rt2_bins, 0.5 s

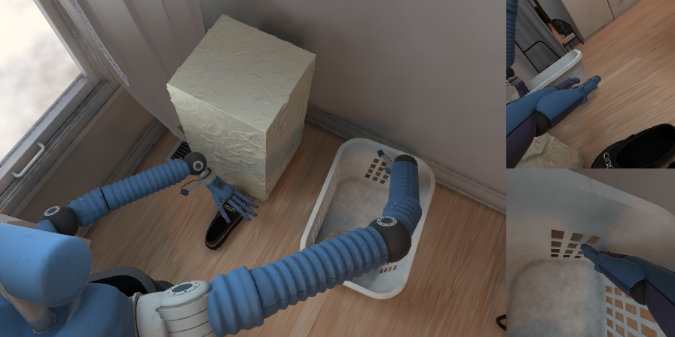R 459 -1004 173, -9 50 -86, 14 -85 -51, 46, tips 78 101 98, 35 156 117, 5 168 123, -24 159 117. L 534 -373 215, -25 2 -97, 63 76 -14, 54, tips 78 -101 98, 37 -164 106, 6 -175 115, -25 -167 107. Camera 19 -392 1713, 40 -8 -91, -26 -97 -2

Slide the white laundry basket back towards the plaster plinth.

0 151 94 128 128 128 128 142 128 128 128 128 128 125 128 129 126 128 128 128 133 134 95 124 120 118 137 128 128 128 128 128 128 128 128 128 128 128 128
